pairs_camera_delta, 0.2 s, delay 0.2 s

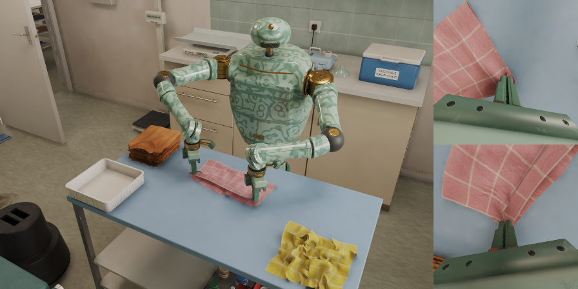R -99 114 1665, 2 85 52, 17 51 -84, 2. L 154 211 1500, 2 85 53, 18 52 -83, 2. Base. Camera 1001, -2 -85 -52

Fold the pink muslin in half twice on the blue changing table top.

R: position x=+0 y=+3 z=+0 rotation rx=+0.0 ry=+0.0 rz=+0.1 grip=-1 | L: position x=-1 y=+4 z=-1 rotation rx=-0.4 ry=-0.7 rz=+0.2 grip=+1
